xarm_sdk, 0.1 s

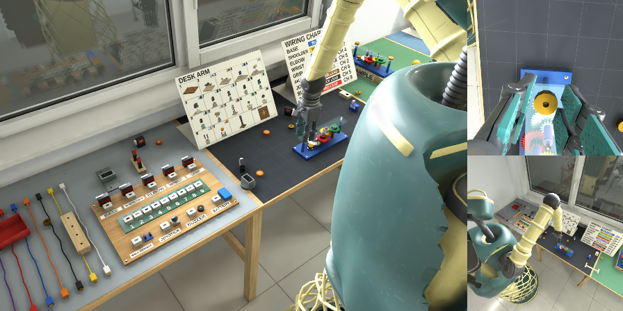R 636 -79 103, 0 -1 -100, 100 6 0, 32. Base. Camera -362 565 1017, 71 -25 -66, -33 -94 0
arm.set_servo_cartesian([635.8, -78.9, 103.2, -179.7, 0.3, 93.7])
arm.set_gripper_position(242)
base.move(0.0, 0.0, 0.0)

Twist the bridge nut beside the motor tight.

arm.set_servo_cartesian([635.0, -78.7, 103.0, -179.7, 0.3, 100.7])
